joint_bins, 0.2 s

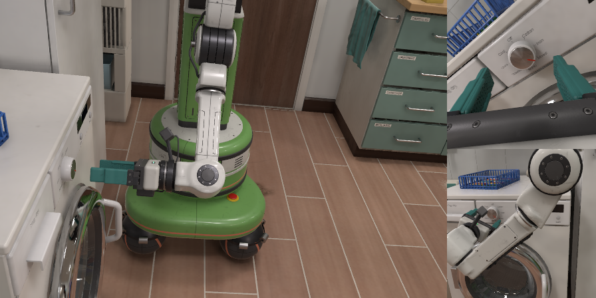R joints 26 4 -28 45 -87 -90 -23, 655 -238 779, -1 -100 0, -90 1 -44, 86. Torso joints 543. Camera 1439 -76 1366, -83 9 -54, 4 99 11

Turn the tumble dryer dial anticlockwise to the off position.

138 130 134 124 117 141 130 179 128
